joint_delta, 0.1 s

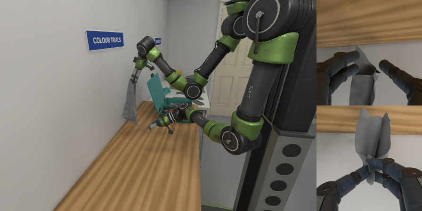R joints -11 26 113 -48 -110 -106, 624 -201 1253, 41 1 -91, -11 99 -4, 0, tips 0 -5 141, 12 8 144, -12 7 144. L joints -54 -1 92 -63 -74 -33, 494 -105 1001, 72 -39 -57, 48 88 0, 29, tips 0 24 145, 12 -23 147, -12 -23 146. Torso joints 799. Base. Camera 283 736 1494, 19 -90 -38, -98 -20 0

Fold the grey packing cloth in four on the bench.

Rt500512494i500490496m500491495 L506511495502498493494t500496499i500504499m500503499 B500500500
